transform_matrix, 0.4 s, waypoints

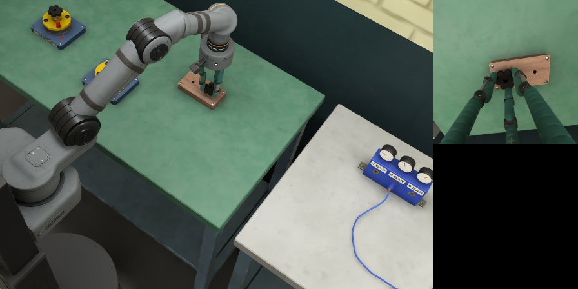R 658 -143 57, 0 1 -100, -57 82 1, 38. Base. Camera -291 -707 1401, 49 26 -83, 59 -80 9
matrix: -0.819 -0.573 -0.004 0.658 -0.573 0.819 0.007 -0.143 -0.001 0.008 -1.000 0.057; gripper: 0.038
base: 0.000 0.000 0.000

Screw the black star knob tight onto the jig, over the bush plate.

matrix: -0.482 -0.876 -0.006 0.620 -0.876 0.482 -0.002 -0.074 0.004 0.004 -1.000 0.086; gripper: 0.000
